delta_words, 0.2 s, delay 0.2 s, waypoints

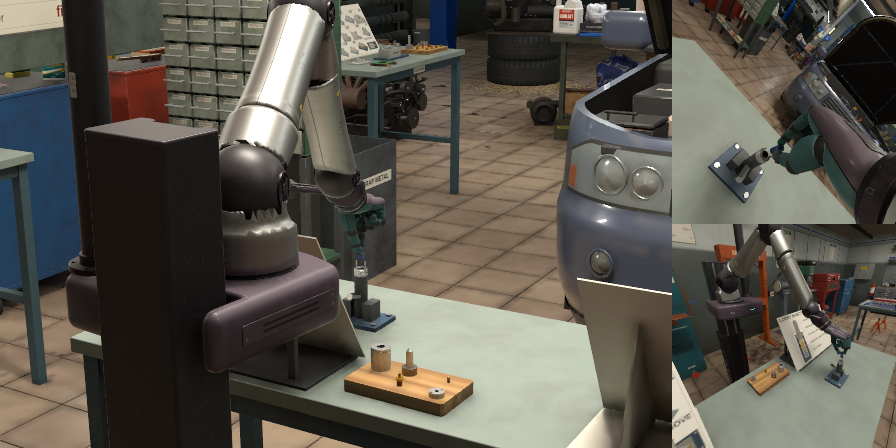R 36 619 2044, 14 96 23, 24 -26 94, 2, tips 16 33 124, 16 56 126, 7 44 67, -10 42 60, -22 40 54. Base. Camera 1619, 0 27 96, 100 2 0

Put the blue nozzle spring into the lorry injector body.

R left 3 down 6 away 1 tipaway 2 tipright 2 close 2t500504499i500495498m500501499r500500500l501500500 B500500500
